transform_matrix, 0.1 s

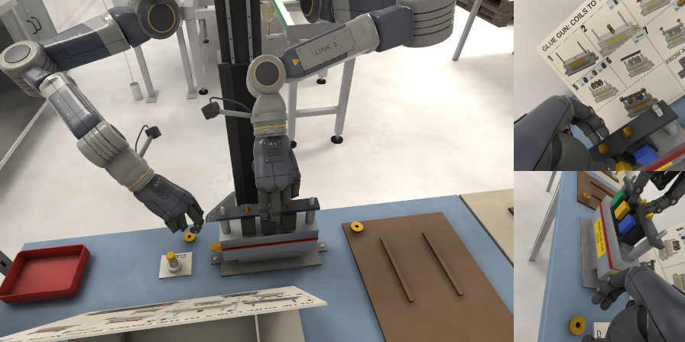R 470 -183 922, 0 0 -100, 47 88 0, 39, tips 15 19 124, 23 73 125, 6 74 126, -10 40 66, -21 40 59. L 532 0 1018, 5 0 -100, -100 1 -5, 24, tips 15 -26 125, 24 -66 126, 6 -65 127, -10 -40 66, -21 -39 59. Base. Camera 920 -44 1483, -72 5 -69, 11 99 -4
right matrix: -0.884 0.467 -0.005 0.470 0.467 0.884 0.005 -0.183 0.006 0.002 -1.000 0.922; gripper: 0.039; thumb: 0.015 0.019 0.124; index: 0.023 0.073 0.125; middle: 0.006 0.074 0.126; ring: -0.010 0.040 0.066; little: -0.021 0.040 0.059
left matrix: -0.006 -0.999 0.048 0.532 -1.000 0.006 -0.005 0.000 0.005 -0.048 -0.999 1.018; gripper: 0.024; thumb: 0.015 -0.026 0.125; index: 0.024 -0.066 0.126; middle: 0.006 -0.065 0.127; ring: -0.010 -0.040 0.066; little: -0.021 -0.039 0.059
base: 0.000 0.000 0.000

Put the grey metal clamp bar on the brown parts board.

right matrix: -0.884 0.467 -0.005 0.470 0.467 0.884 0.004 -0.183 0.006 0.001 -1.000 0.922; gripper: 0.040; thumb: 0.015 0.019 0.125; index: 0.024 0.073 0.126; middle: 0.006 0.074 0.125; little: -0.021 0.040 0.058
left matrix: -0.007 -0.999 0.044 0.530 -1.000 0.007 -0.005 0.000 0.005 -0.044 -0.999 1.016; gripper: 0.007; thumb: 0.016 -0.044 0.120; index: 0.023 -0.055 0.123; middle: 0.005 -0.055 0.122; ring: -0.010 -0.040 0.063; little: -0.021 -0.039 0.056
